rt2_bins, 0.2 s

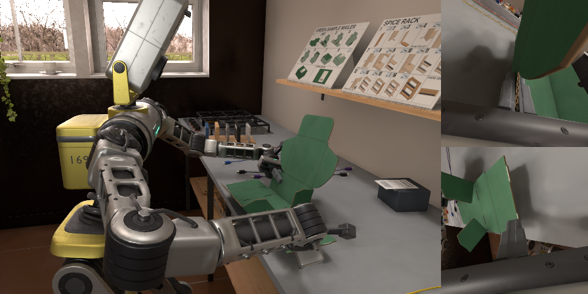R 450 -236 84, 22 72 -66, 20 -70 -69, 0. L 513 180 74, 8 -98 -18, -94 -13 31, 2. Base. Camera 221 -887 511, 7 96 -28, 100 -7 1

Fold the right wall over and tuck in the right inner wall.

0 128 118 103 129 128 130 255 127 128 128 127 128 128 255 128 128 128
